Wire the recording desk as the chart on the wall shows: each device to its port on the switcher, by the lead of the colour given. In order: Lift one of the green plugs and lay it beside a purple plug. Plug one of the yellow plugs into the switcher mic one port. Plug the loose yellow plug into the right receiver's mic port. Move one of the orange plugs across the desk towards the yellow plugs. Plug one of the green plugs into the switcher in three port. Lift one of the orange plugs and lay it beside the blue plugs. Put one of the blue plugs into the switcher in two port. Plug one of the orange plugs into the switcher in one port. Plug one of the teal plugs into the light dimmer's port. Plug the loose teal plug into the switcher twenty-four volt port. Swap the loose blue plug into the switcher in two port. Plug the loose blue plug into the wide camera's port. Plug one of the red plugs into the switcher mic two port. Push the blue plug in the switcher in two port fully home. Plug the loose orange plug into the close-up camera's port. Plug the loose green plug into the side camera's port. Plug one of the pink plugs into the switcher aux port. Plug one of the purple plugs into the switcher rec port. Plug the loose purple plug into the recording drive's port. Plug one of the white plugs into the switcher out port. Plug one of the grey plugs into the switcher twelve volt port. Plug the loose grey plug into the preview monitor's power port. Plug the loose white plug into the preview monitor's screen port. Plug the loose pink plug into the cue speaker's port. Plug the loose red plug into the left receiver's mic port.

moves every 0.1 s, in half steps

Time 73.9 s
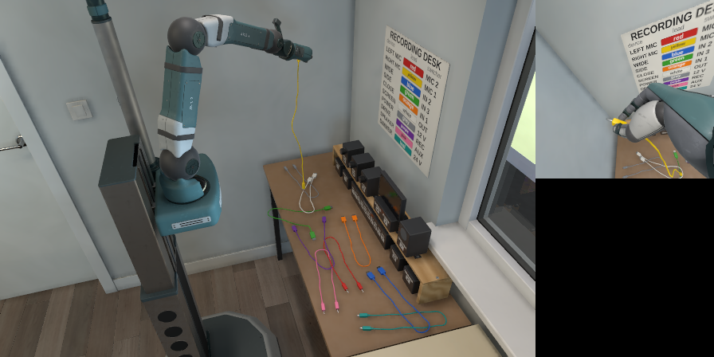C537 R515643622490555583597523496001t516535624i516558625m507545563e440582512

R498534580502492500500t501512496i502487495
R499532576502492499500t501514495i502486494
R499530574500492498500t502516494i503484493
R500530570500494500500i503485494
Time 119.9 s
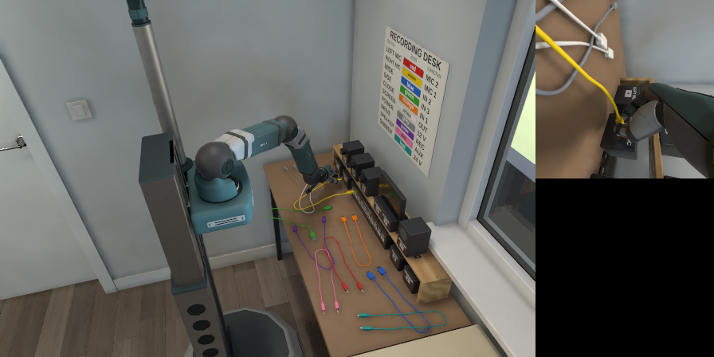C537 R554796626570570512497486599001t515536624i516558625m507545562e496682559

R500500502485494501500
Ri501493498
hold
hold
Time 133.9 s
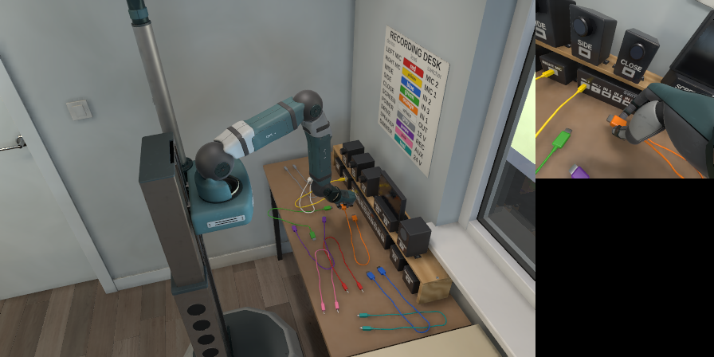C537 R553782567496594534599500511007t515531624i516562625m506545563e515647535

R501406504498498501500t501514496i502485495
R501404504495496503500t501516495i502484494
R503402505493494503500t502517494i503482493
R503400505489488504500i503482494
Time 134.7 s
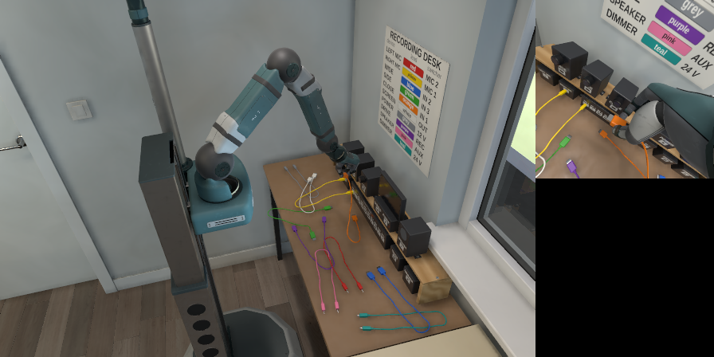C537 R553741567486598516596509527006t516532624i515561626m507545562e498610526

R505418505475472510500
R503424505474470512500
R503428505476470513500
R505430505476470513500
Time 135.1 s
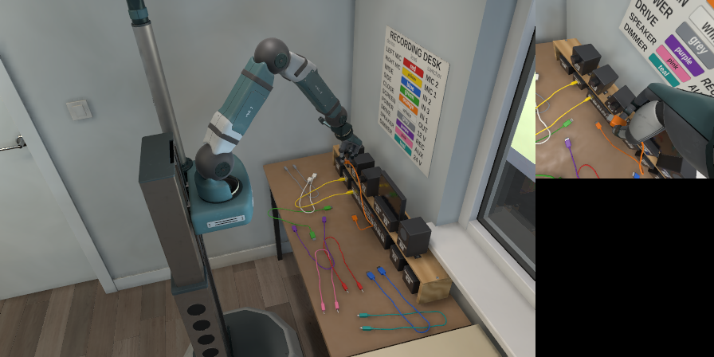C537 R554724567477597495587523543006t516532624i515561626m507545562e491602522

R505430505478468513500
R505430505478468513500
R503432505480468516500
R503432505482468516500
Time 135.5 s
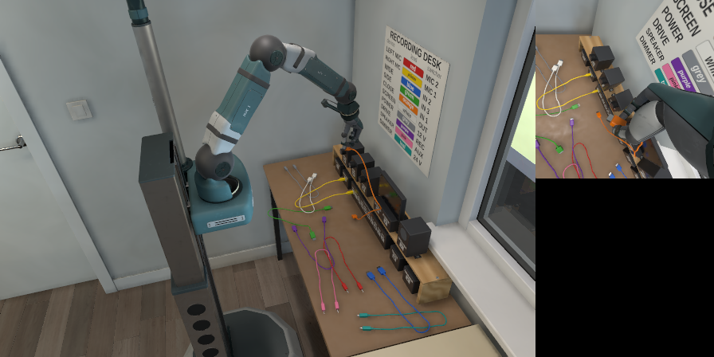C537 R554709567472592474572538558006t516532624i515561626m507545562e489600522

R503432503482468516500
R501432502484468517500
R501432502484468517500
R501434502485468519500
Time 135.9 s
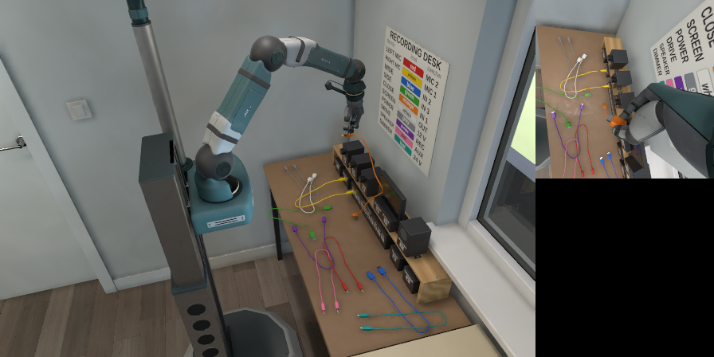C537 R554694567470585456552553567006t516532624i515561626m507545562e490601523

R501434502485468519500
R502434500487470520500
R499436496489470520500
R496436491489470520500
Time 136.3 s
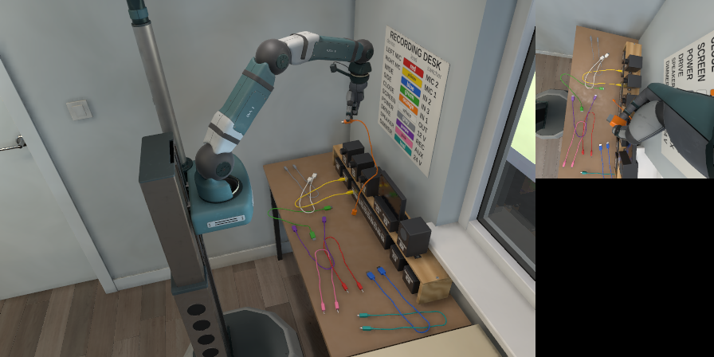C537 R555680567471576442528565571006t516532624i515561626m507545562e493605526

R493434486491470522500
R488436474491472522500
R481444459493476521500
R474458445494486517500
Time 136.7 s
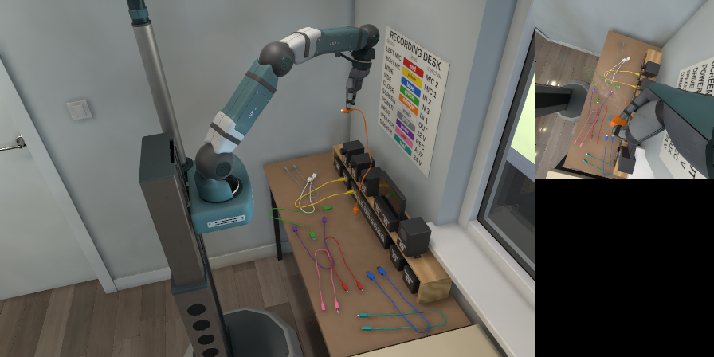C537 R552667561474568431503572570006t516532624i515561626m507545562e494606526

R470476435498496510500
R469494433499504506500
R469502433500508502500
R473504442500510500500
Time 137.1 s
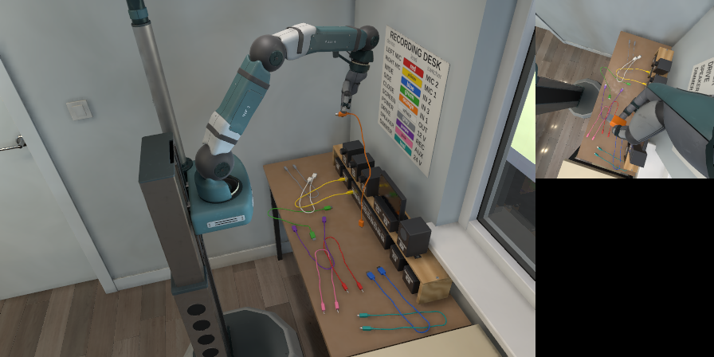C537 R546664547470566431500572569006t516532624i515561626m507545562e488598518

R478504454500508500500
R487502470500506500500
R495502488t501513496i503484494
R499500498t501511497i502486495
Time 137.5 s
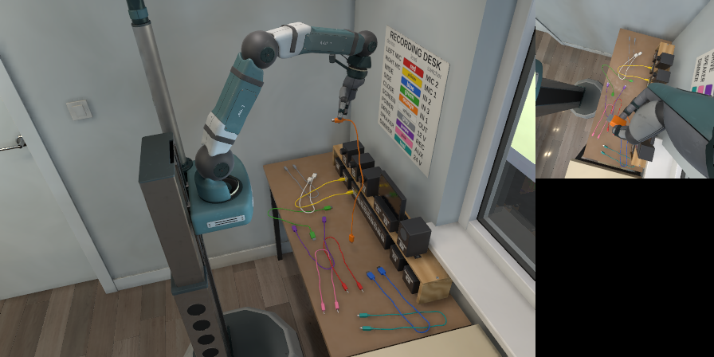C537 R542664540467566432503572569006t516532624i515561626m507545562e484594514

Rt500506499i501491497
Rt501507499
hold
Rt501509498i501493498
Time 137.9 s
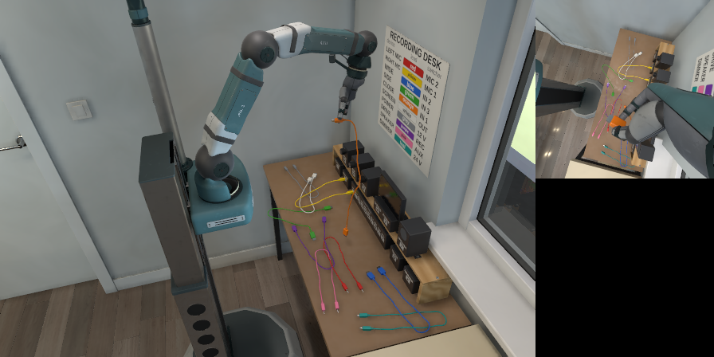C537 R542664540467566432503572569008t515530625i515561625m507545562e484594514

hold
hold
hold
hold
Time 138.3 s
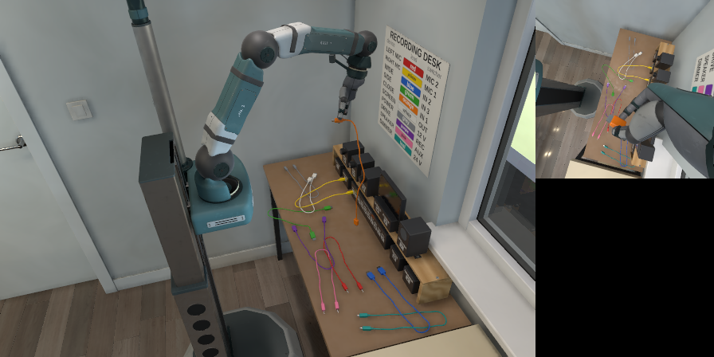C537 R542664540467566432503572569008t515531625i515561625m507545562e484594514

hold
R490520506500498500500
R478540513500494500500
R469550519500492500500
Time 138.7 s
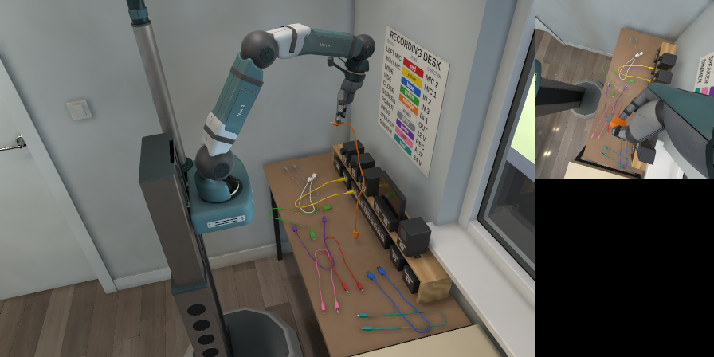C537 R540669541469566432502573569008t515531625i515561625m507545562e484594514

R463550524500490500500t502510497i501490497
R454548530500486500500t502512496i502489496
R445546534500484500500t502514496i502487496
R437544539500482500500t502515495i502485495
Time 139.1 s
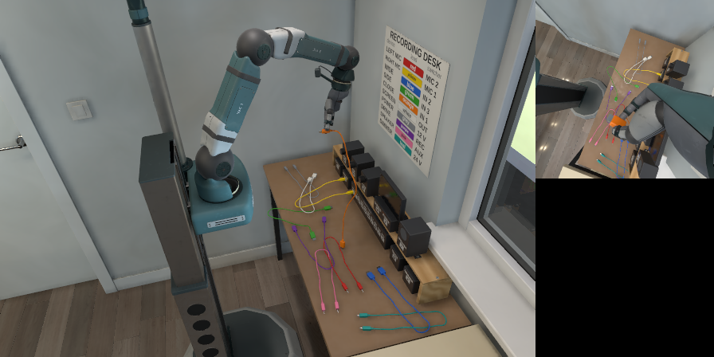C537 R531679548475565429495573568007t516531624i516561625m507545562e480593517

R437542541500480500500t502517495i503483494
R437542541500478500500t502518494
R437544541502478499500
R437548541502478499500
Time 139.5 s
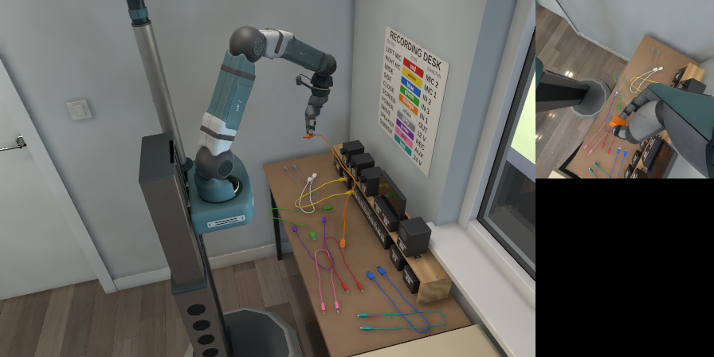C537 R517688557487565426484573567006t516532624i516561625m507545562e475593522

R439554539500478500500
R444562538500478500500
R445568540500478500500
R450574539500480500500
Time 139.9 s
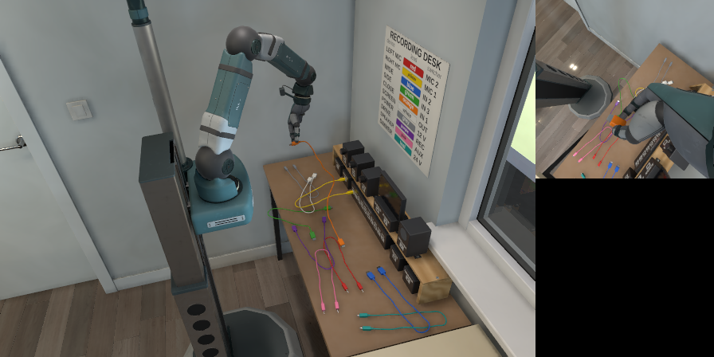C537 R504701567499565424473573563006t516532624i516561625m507545562e473595530

R452580538502482500500
R456586537502484499500
R459586535503488497500
R465578533506502491500
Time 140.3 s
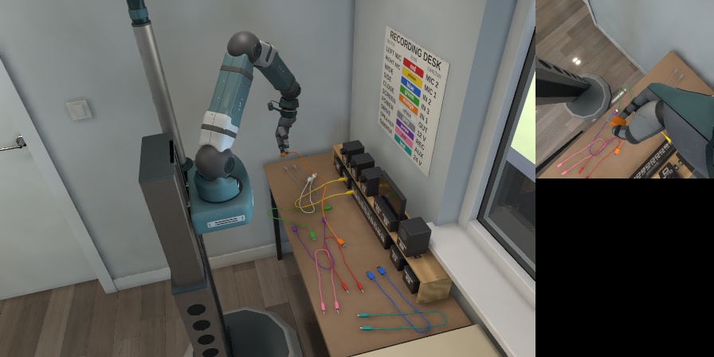C537 R494719575508565425467573560006t516532624i516561625m507545562e472603542

R473568528509518488500
R483550519511528486500
R493532511511534486500
R501520504511536488500
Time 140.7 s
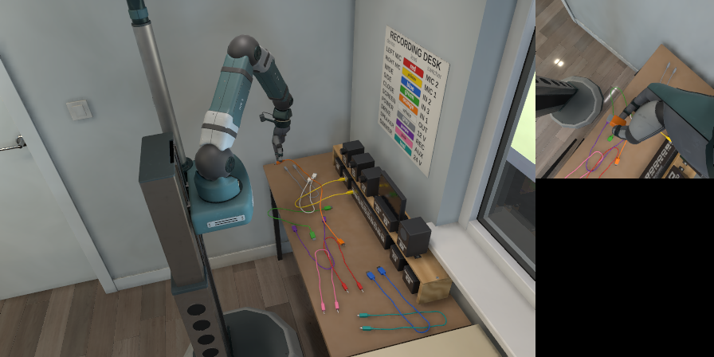C537 R489730580502570428485571569006t516532624i516561625m507545562e471606547

R501514502511536488500t502514496i502485495
R501512502513534489500t502509498i501490497
R502510500512534491500t502507498i501492497
R502510500512536493500i501492498
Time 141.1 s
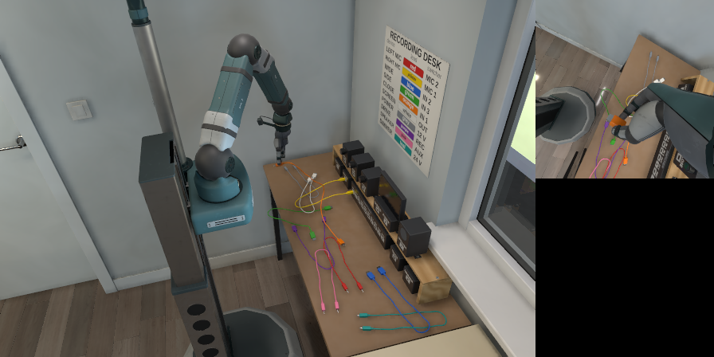C537 R489733581489576435509566575007t516531624i515561625m507545562e471605545

R502510500512536493500
R502510500512536493500
R500510500512534493500
R500510500514534495500
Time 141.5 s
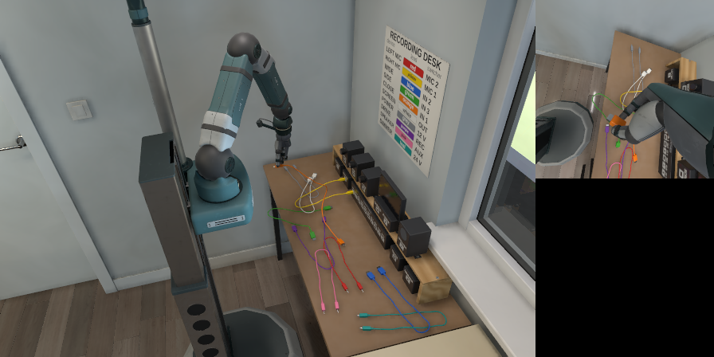C537 R489736582478581446532558575007t517531624i515562626m507545562e471603543

R502510500514536495500
R502510500514536495500
R500512500515534495500
R498512500515534497500
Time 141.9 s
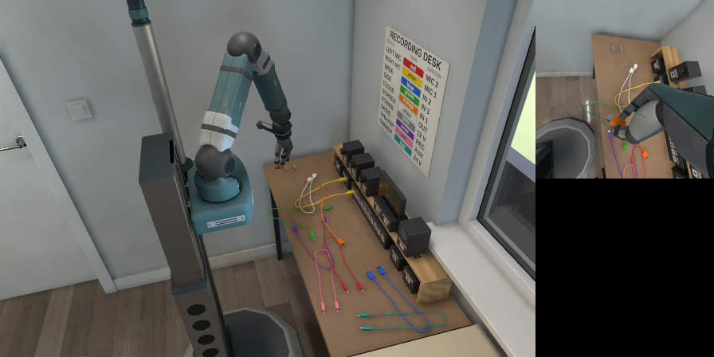C537 R489738583469587462552549570007t517531624i515562626m507545562e471602541

R500510498515536497500
R500510498515534499500t499507498
R500512500516534500500
R500512500516534500500
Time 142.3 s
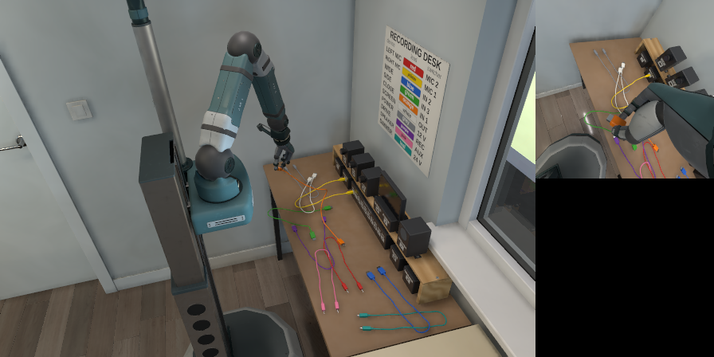C537 R488741583462591481569541559007t516531624i515561626m507545562e472602541

R500512498516534500500
R499512498518534500500
R499512498518534502500
R499514498518534502500
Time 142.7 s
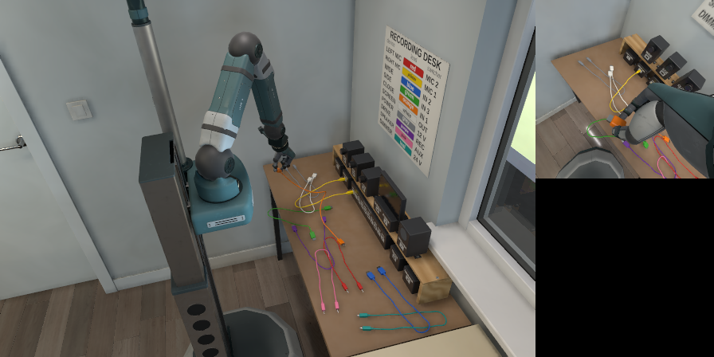C537 R488743584459591503582536544008t515531624i515561626m507545562e473603542

R500514498520532503500
R500514498519532505500
R499514498519532505500
R500516498521532505500
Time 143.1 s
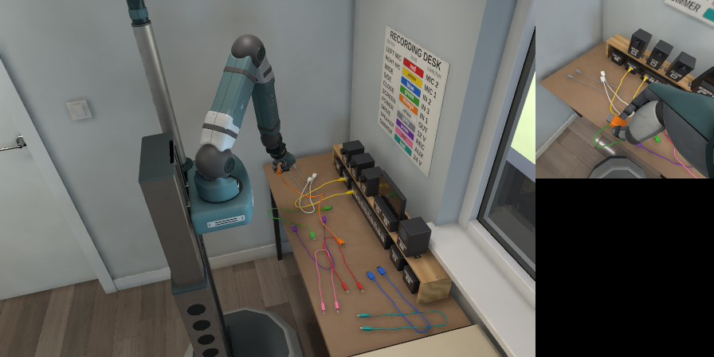C537 R488746585460588525590533529008t515531624i515561626m507545562e474606544

R502518500521532507500
R508524502521530507500
R515534506519530507500
R530550513517528506500
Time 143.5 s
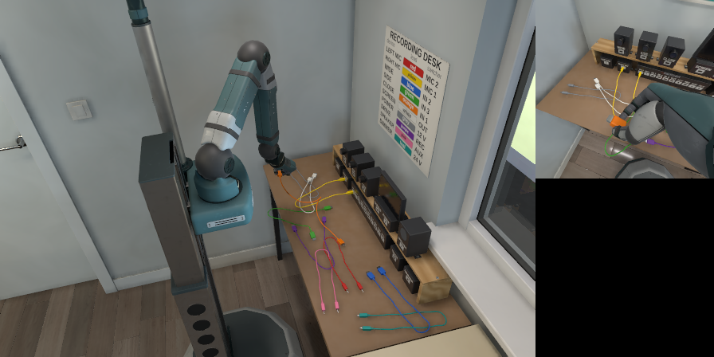C537 R489751586464581547593534513008t515531624i515561626m507545562e478613550

R542562520513524505500t502508498
R554568523508518502500i502491497
R558568522502512500500t502510497i502489496
R558568522500508500500t501512497i502487496
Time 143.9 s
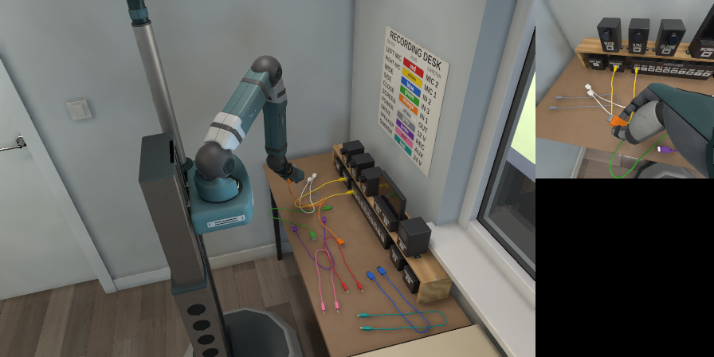C537 R499765592469577556593537502007t516531624i516561625m507545562e487628556

R558568522500508498500t501514496i502486495
R560566523500508498500t501516495i502484494
R560566523500508500500t502518494i503483493
R561566521500506500500i503483494
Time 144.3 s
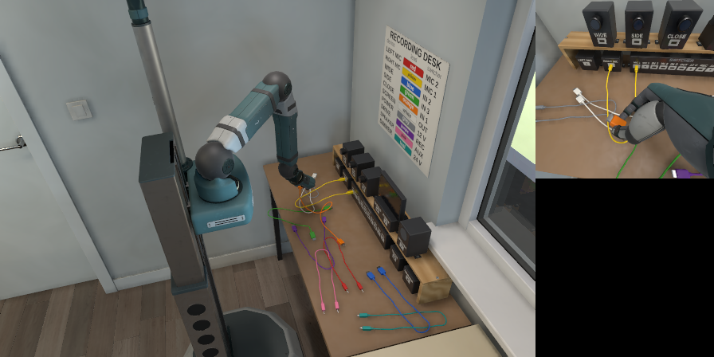C537 R511780597472576558593537497007t516531624i516560625m507545562e493643558

R555562519500506498500
R537540511
R516514502
Rt501514496i502485495
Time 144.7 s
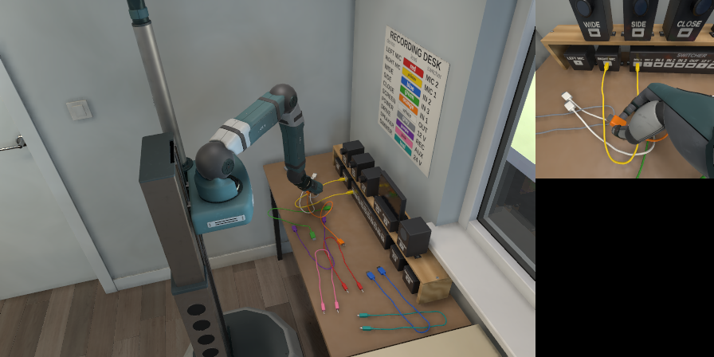C537 R519788600474576559593536495007t516532624i516561625m507545562e497653558

Rt500509498i501490497
Rt500507499i501492498
Rt500507498
R513514505500502500500
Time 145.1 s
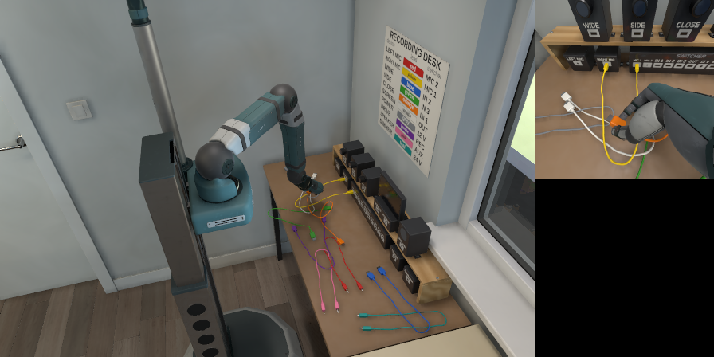C537 R519788600474577559593536495008t516531625i515561625m507545562e497652558

R534540514500504500500
R548554522500506502500
R550548522t501509498
R547536519500504500500t501511497i502489496
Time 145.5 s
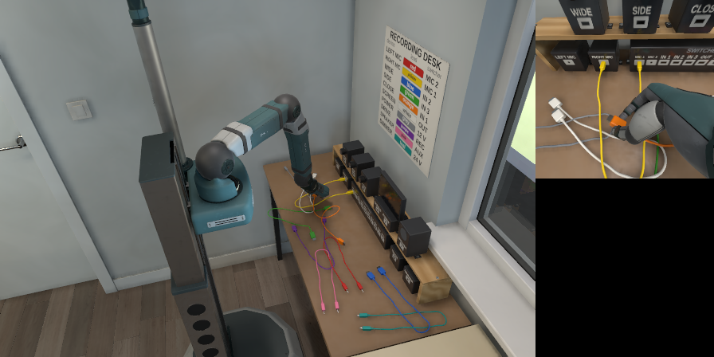C537 R527798605475577559593537492008t516531624i515561625m507545562e499663558

R543526516t501513497i502487496
R538520515500502498500t501514496i503486495
R528514511500502500500t501513496i502488496
R518508504500502500500t500508498i501492498
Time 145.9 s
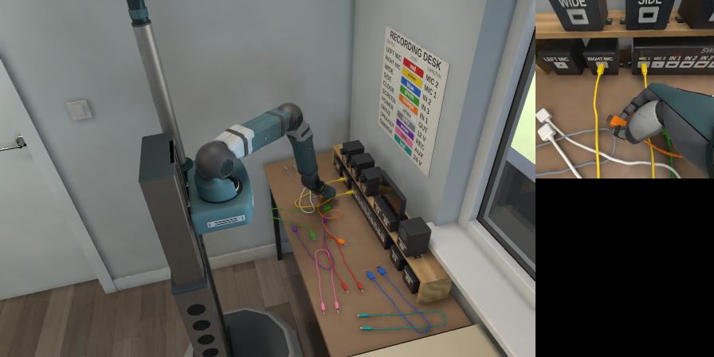C537 R535802608477577560593536490007t516531624i516561625m507545562e501670556

R508504500
Rt500511497i501491497
Rt500514496i501489496
Rt501516495i502488496
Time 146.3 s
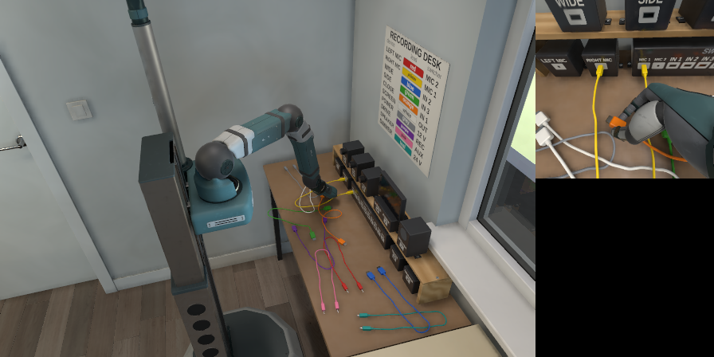C537 R536803608477577560593536490008t516529625i516559625m507545562e501670556

Rt501518494i503486495
Rt501520494i503485495
Rt501518495i502487496m500500501
Rt500509497i500496498m500499505
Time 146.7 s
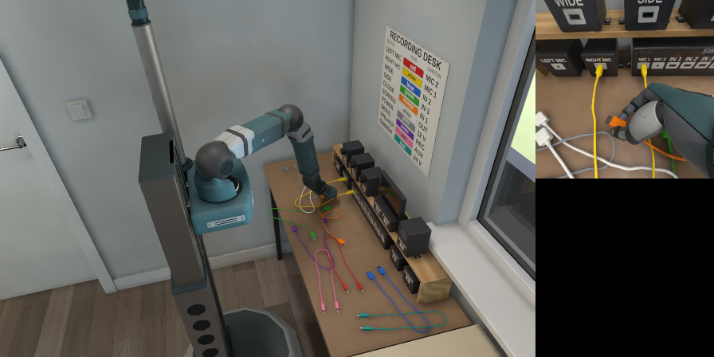C537 R536803608477577560593536489008t516529625i517558625m507545563e501670556

Rt499500499i498506500m500499509
Rt499497500i498509501m500499509
Rt499497500i498510501
Rt499497500i498511501m500499503
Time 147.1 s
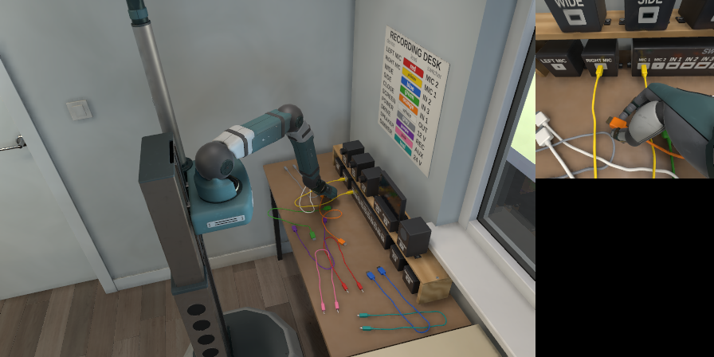C537 R536802608477577560593536490011t515526624i516561624m507544572e501670556

Ri498512501m500500502
Rt499500500i498512502
R498496500t500499500i498514502
R499482498i498515502
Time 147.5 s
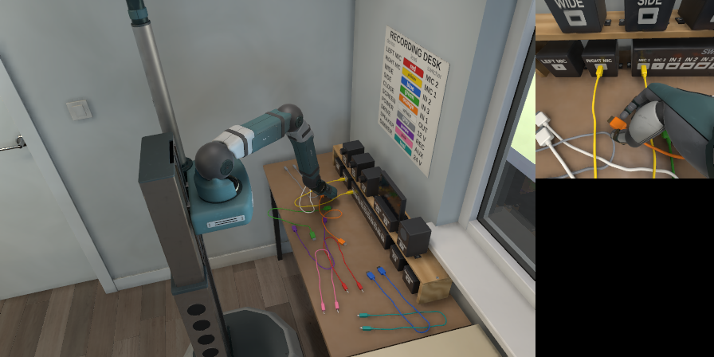C537 R536802608477577560593536490015t515525624i515566624m507543574e501670556

R494472490i499514501
R487470478500502500500i500503500
R481472469i501494500
R480474464500502500500i501492500
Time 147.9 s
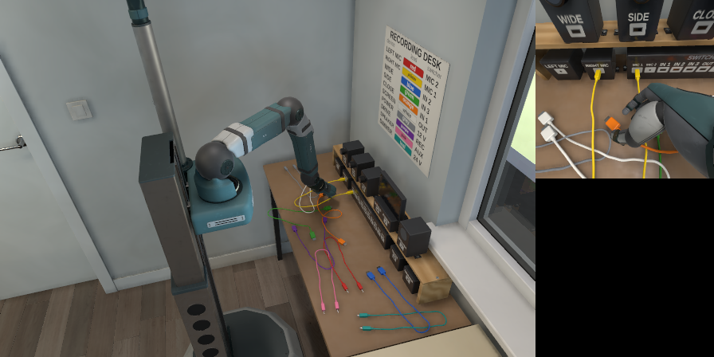C537 R534796604478577560593536489021t515524624i515576626m507544574e502663555

R482482471
R489492485i500497500
hold
hold
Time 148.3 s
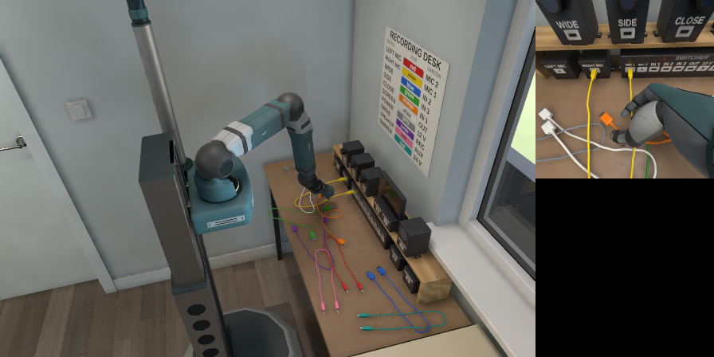C537 R531794600478577560593536488018t515524624i515570626m507544574e502659555

R500500500
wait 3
R497496497497490493500
R493492494495480486500
R491490494492474482500
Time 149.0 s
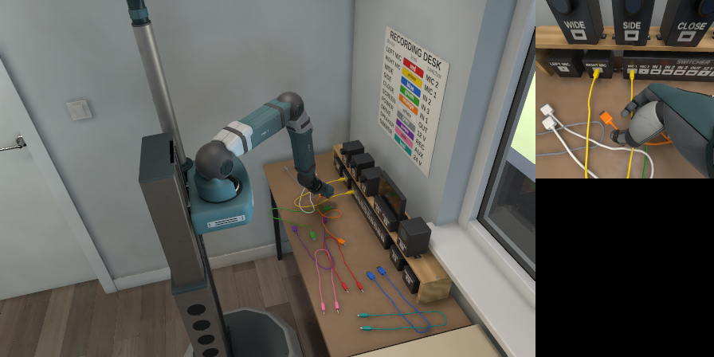C537 R531793600478579557595531494018t515524624i515570626m507544574e502658555

R491488494490472481500
R489488493491470479500
R487488493491470479500
R489488495491470479500
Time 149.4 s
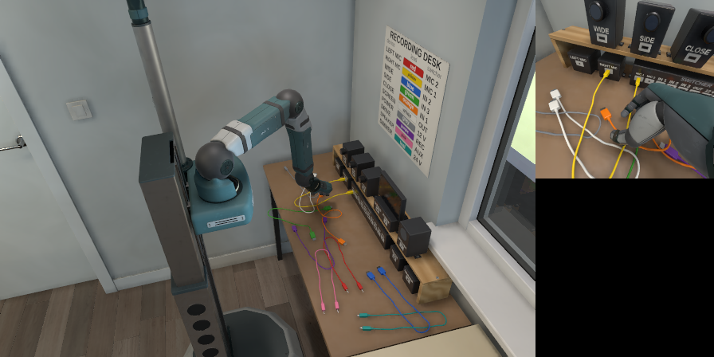C537 R529791598479586547598517513018t515524624i515570626m507544574e502656555

R489488495491470479500
R487488493491472479500
R487488493491472479500
R487488495489470477500
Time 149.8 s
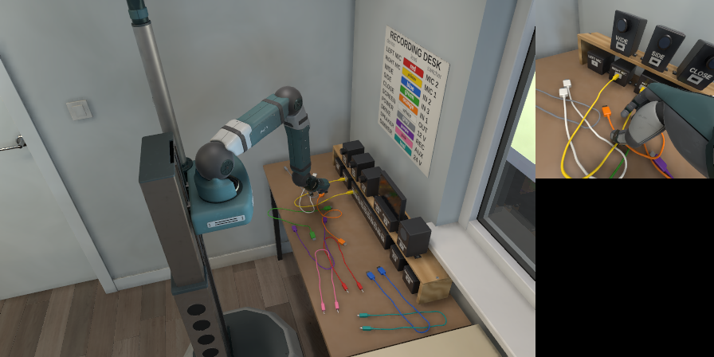C537 R527788596484592536594504533018t515524624i515570626m507544574e501653555

R487490495489472477500
R487490495489472479500
R487490495489472479500
R487490495489472477500
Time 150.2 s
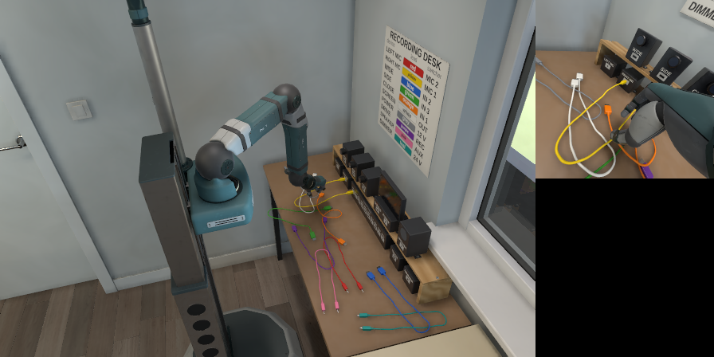C537 R525786594493596525585492552018t515524624i515570626m507544574e500651556

R487492493489474477500
R487494493489474477500
R485494492489474477500
R485494492489474477500
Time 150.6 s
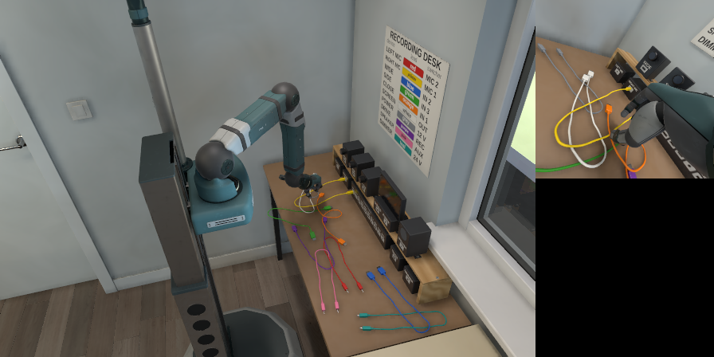C537 R522785592506598517571484569018t515524624i515570626m507544574e498650556

R487496493489474477500
R487496493489474477500
R485498492490474475500
R485498492490474475500
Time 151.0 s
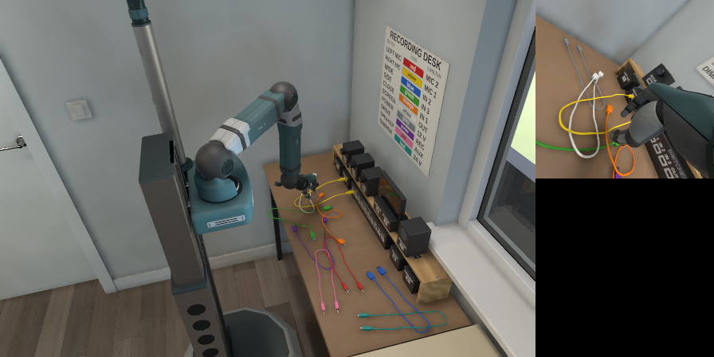C537 R520784590520597512553479582018t515524624i515570626m507544574e497650558

R485500492490476475500
R487500493489476477500
R486500490488476474500
R488500491488476474500
